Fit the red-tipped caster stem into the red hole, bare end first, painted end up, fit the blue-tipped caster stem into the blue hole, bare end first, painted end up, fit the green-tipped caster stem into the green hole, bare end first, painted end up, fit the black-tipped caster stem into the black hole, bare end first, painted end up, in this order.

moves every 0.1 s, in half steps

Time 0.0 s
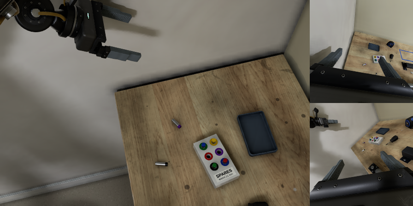C560 R488662241509530595591535480110e447657126 L475635370580558516520499402110e442554322

L500500500500500500460
L506506496500502502460e500498496
L513514487502506506460e497496490
L530530472505514510460e499494480
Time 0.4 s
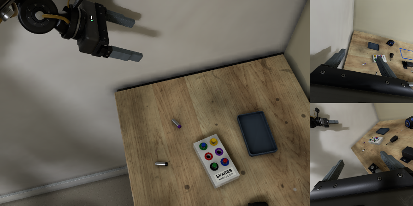C560 R488662241509530595591535480110e447657126 L477637368579560514517500402086e442553321

L545546457505520514460e500496474
L558558446507526518460e511512461
L566566439508530522460e526536448
L570572435508532522471e536554441
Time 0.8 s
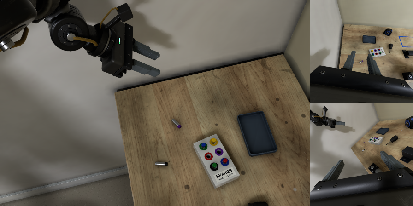C560 R488662241509530595591535480110e447658126 L489649357572569503498506400029e444556314

L570572435508532522500
L570572435507534520500
L570570435505536518500
L568570435505536516500
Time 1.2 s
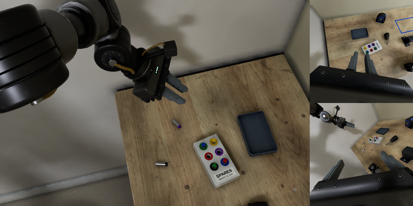C560 R488662241509530595591535480110e447658126 L503664344561578490473508404021e451569305

L568570435503536516500
L568570435503536516500
L568570437503538514500
L568570437501538512500
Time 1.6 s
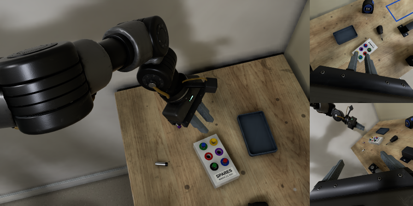C560 R488662241509530595591535480110e447658126 L517678331548585477449506414021e455582304

L564574439499538512500
L556576448499536510500e517594541
L543576459499532508500e513604545
L528566474498524504500e507594540
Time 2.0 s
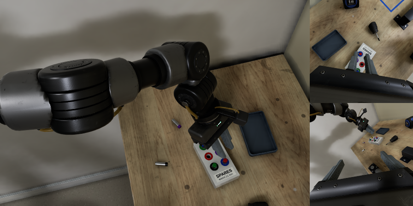C560 R488662241509530595591535480110e447658126 L527693320534588467429501429021e459601312

L511546487498512502500e502562526
L502526498498504500500e499534514
L500510500
L498506502
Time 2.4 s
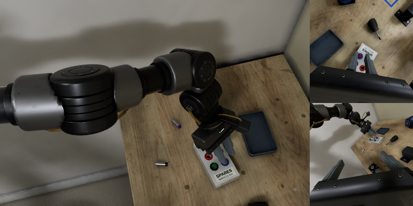C560 R488662241509530595591535480110e447657126 L528698319533588465427500432021e459610316

hold
hold
hold
L500500500
L500510500
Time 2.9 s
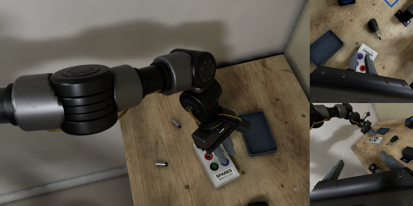C560 R488662241509530595591535480110e447657126 L528699319533588465427500432021e459610316

L500520500
L500526500e498528500
L500526500
L500524498
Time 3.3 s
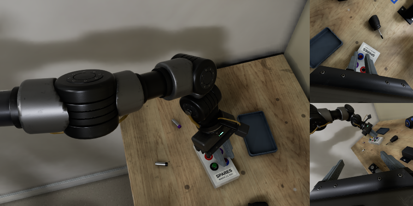C560 R488662241509530595591535480110e447658126 L528704319533588465427500432021e459615317

L500520500
L498514500
L500508502
L500504502
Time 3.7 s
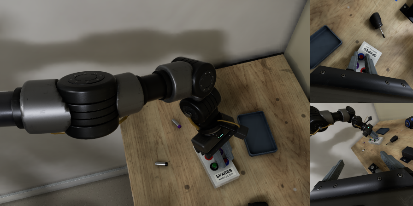C560 R488662241509530595591535480110e447658126 L528706319533588465427500432021e459617318

L500502500
hold
L500500500500500500479
hold
hold
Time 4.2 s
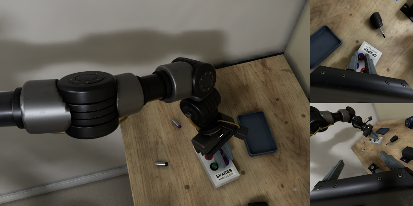C560 R488662241509530595591535480110e447658126 L528707319533588465427500432013e459617318

hold
hold
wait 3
L500490500
L500482500
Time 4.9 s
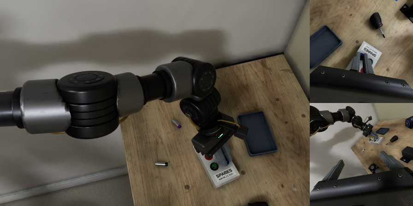C560 R488662241509530595591535480110e447658126 L528706319533588464427500432010e459617318

L500470500
L498464500
L486468505
L473480510
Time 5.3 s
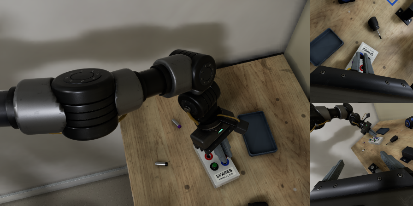C560 R488662241509530595591535480110e447658126 L527700320533588465427500432010e459612315

L459490517
L451496520
L459504517
L475508510
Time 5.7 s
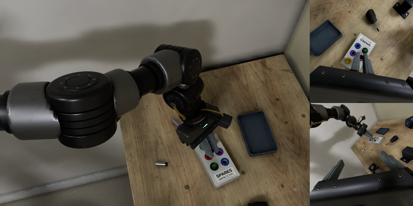C560 R488662241509530595591535480110e447658126 L519699323533587465427500432010e459609310

L488510505
hold
hold
L500500500
hold
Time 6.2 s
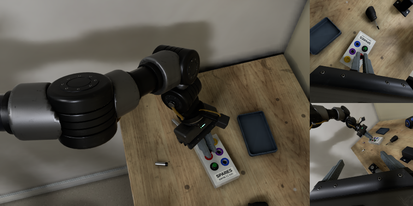C560 R488662241509530595591535480110e447658126 L518700324533588465427500432010e459609310

hold
L500502500
L500506500
L500508500
L500510500
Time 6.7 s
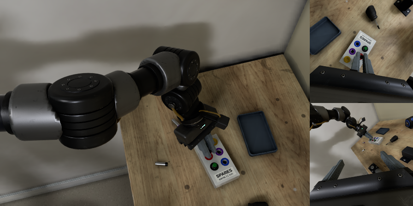C560 R488662241509530595591535480110e447658126 L518701324533588465427500432010e459610311

L500510500
L498510500
L498512500
L498512500
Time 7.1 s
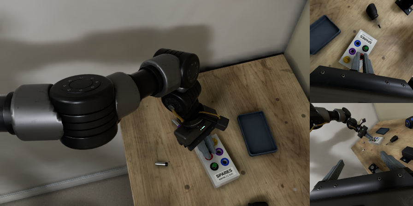C560 R488662241509530595591535480110e447658126 L518703324533588465427500432010e459612311

L500512500
L500510500
L500508500
L500508500
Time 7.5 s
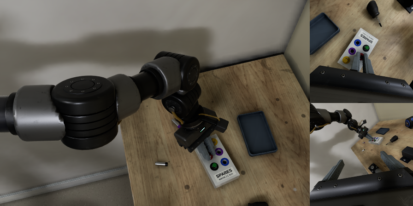C560 R488662241509530595591535480110e447658126 L518706324533588465427500432010e459613312

L500508500
hold
hold
hold
L498502500500500500511
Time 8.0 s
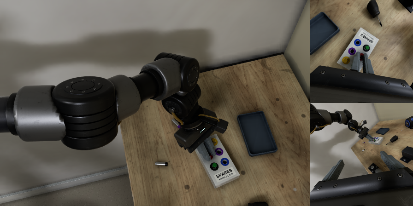C560 R488662241509530595591535480110e447658126 L518707324533587464427500432010e459614312

hold
hold
hold
L500492500
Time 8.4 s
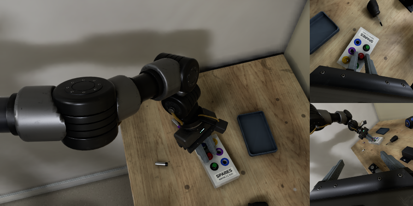C560 R488662241509530595591535480110e447658126 L518707324533587465427500432021e459614312

L500478500
L498468504502498500500
L495468512502494502500
L490478525502490502500
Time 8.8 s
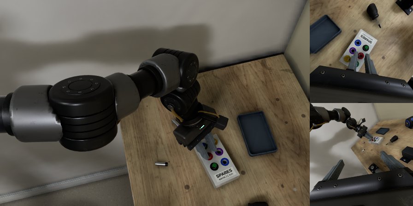C560 R488662241509530595591535480110e447658126 L517703324533588465428500431021e459610310

L486490535502488502500
L488500533502492502500
L492508523
L495510510
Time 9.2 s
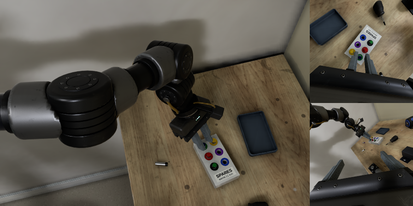C560 R488662241509530595591535480110e447658126 L515701330534589469432500427021e459609311

L498506504
hold
L498500500500498500500
L498500500
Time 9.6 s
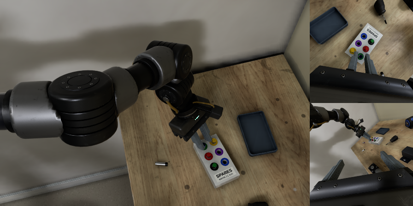C560 R488662241509530595591535480110e447658126 L515702331534589469432500426021e459610312

hold
hold
L500506500
L500514500
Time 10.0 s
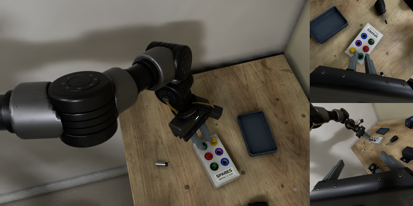C560 R488662241509530595591535480110e447658126 L515703331534589469433500426021e459610312

L498520500
L498520500
L500516500
L500508500
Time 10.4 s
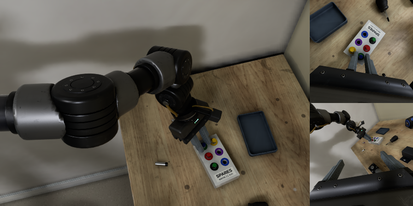C560 R488662241509530595591535480110e447658126 L515706331534589469433500426021e459613312

hold
hold
L500500500
L500500500500500500479
hold
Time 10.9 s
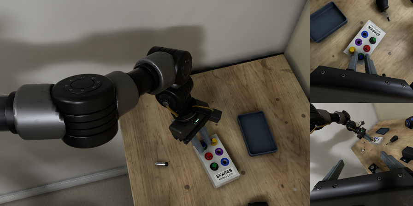C560 R488662241509530595591535480110e447658126 L515707331534589469433500426014e459613312

hold
L500500500
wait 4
L498490500
L498480500
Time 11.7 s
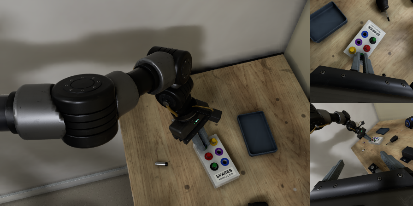C560 R488662241509530595591535480110e447658126 L515706331534589469433500426010e459613312

L500466500
L500460500
L500460500
L500468500
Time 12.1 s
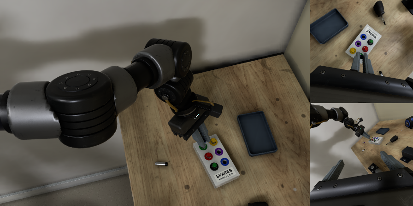C560 R488662241509530595591535480110e447658126 L515699331534589469433500426010e459608311

L508478493
L517488485
L534494472
L545498461
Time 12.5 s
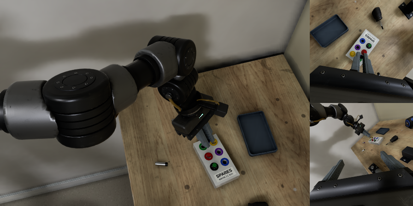C560 R488662241509530595591535480110e447658126 L518696328534589469433500426010e459606310

L551500456
L547502459
L534508472
L519516483
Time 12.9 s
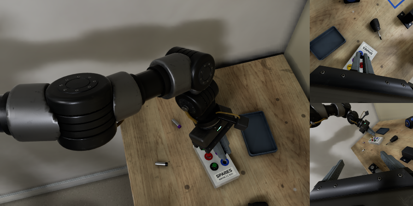C560 R488662241509530595591535480110e447658126 L527696320534589469433500426010e459609310

L508520493
L502518500
L500512502
hold
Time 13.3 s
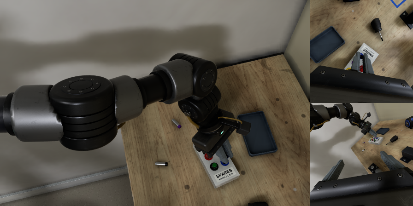C560 R488662241509530595591535480110e447658126 L528700319534589469433500426010e459612311

L500502500
hold
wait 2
L498502500
L498506500
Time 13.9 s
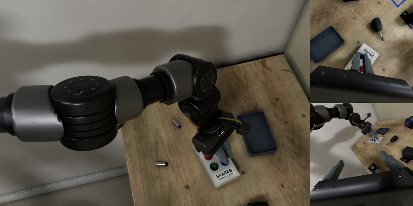C560 R488662241509530595591535480110e447658126 L528701319534589469433500426010e459612311

L500508500
L500510500
L500510500
L500510500
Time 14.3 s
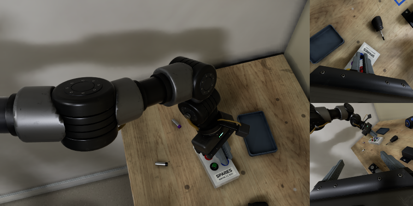C560 R488662241509530595591535480110e447658126 L528703319534589469433500426010e459613311

L500510500
L500510500
L500510500
L500510500
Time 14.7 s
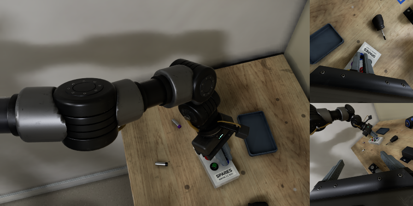C560 R488662241509530595591535480110e447658126 L528705319534589469433500426010e459615312

L498510500
L498510500
L500508500
hold
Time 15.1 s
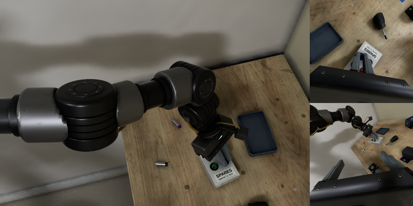C560 R488662241509530595591535480110e447658126 L528707319534589469433500426010e459616312

hold
R500500500
hold
L500502500500500500511
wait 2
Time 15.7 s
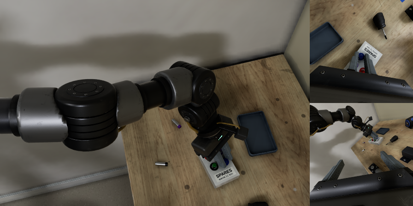C560 R488662241509530595591535480110e447658126 L528707319534589469433500426021e459617312

hold
L498496500e502490504
L498484500
L498472500500502500500
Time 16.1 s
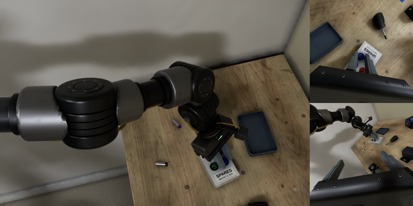C560 R488662241509530595591535480110e447658126 L528706319534589469433500426021e459615312

L492468497500506500500
L483474491500512500500
L473484486498514500500
L465496484498514500500
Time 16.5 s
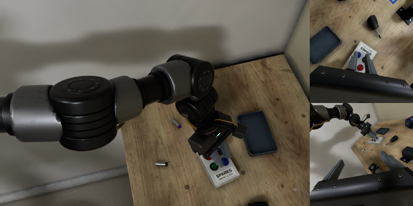C560 R488662241509530595591535480110e447658126 L525701318532588466428500431021e459611310

L471504490
L483508493500504500500
L492506497
L496504498
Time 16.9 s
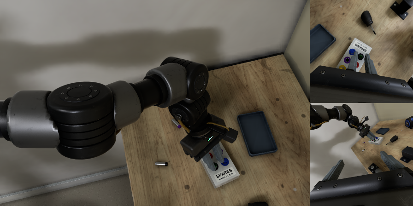C560 R488662241509530595591535480110e447658126 L521702316531588465425500434021e459611307

hold
hold
L498508500
L496516500
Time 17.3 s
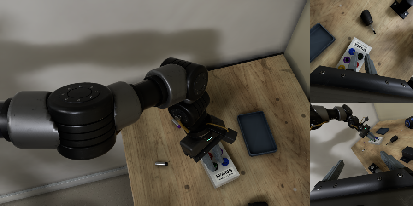C560 R488662241509530595591535480110e447658126 L521703316531588465425500434021e459611307

L498522500
L500520500
L500514500
L498508500
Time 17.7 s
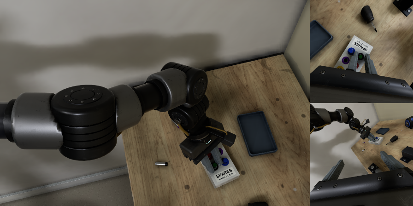C560 R488662241509530595591535480110e447658126 L520706316531588465425500434021e459614307

L498504500
hold
L500500500500500500479
hold
L500500500
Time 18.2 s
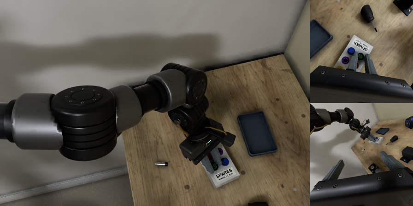C560 R488662241509530595591535480110e447658126 L520707316531588465425500434014e459614307

hold
hold
hold
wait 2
L500490500
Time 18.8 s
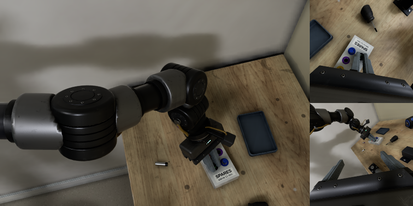C560 R488662241509530595591535480110e447658126 L520707316531588465425500434010e459614307

L500480500
L500466500
L500460500
L500460500
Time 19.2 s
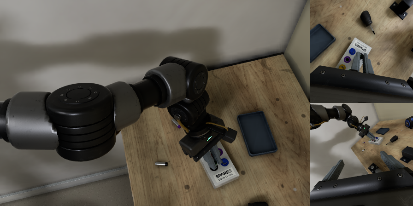C560 R488662241509530595591535480110e447658126 L520700316531588465425500433010e459610306

L498468502
L497478508
L491488519
L485494537
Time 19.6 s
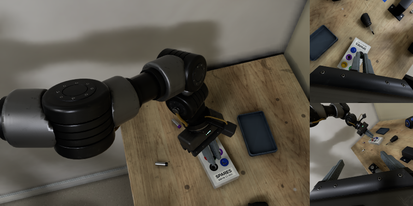C560 R488662241509530595591535480110e447658126 L519696318531588465425500433010e459607306

L480498552
L478500556
L480502552
L485508537
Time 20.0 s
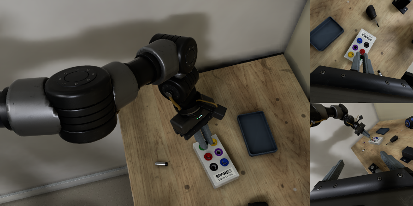C560 R488662241509530595591535480110e447658126 L515696329531588465425500433010e459607312

L490516523
L495522510
L498520504
L500512500
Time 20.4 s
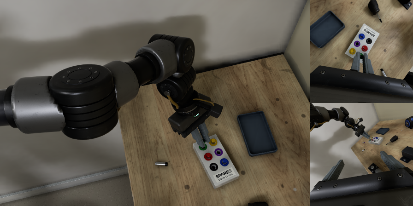C560 R488662241509530595591535480110e447658126 L514700331531588465425500434010e459610315

L500506500
hold
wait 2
L500502500
L500506498
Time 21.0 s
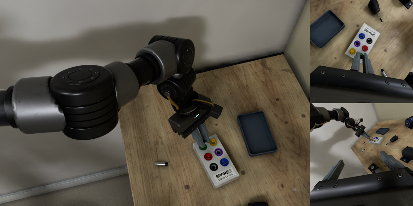C560 R488662241509530595591535480110e447658126 L514701331531588465425500434010e459611315

L500508498
L500510498
L500510500
L498512500
